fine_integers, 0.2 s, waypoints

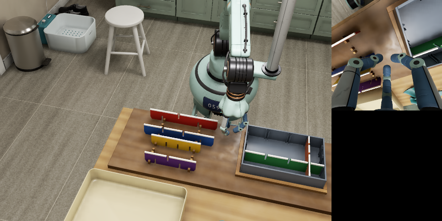R 450 82 119, 0 0 -100, 81 58 0, 20, tips 0 -18 147, 16 9 146, -15 9 146. Base. Camera 1412 103 1085, -70 -18 -69, -26 97 1
44989,8183,11947,-14347,-27939,-66,2007,0,-1782,14695,1552,937,14641,-1549,946,14647,0,0,0

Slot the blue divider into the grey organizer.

45288,2197,11951,-17142,-26384,41,2040,0,-1779,14699,1542,894,14598,-1544,905,14607,5,-12,0
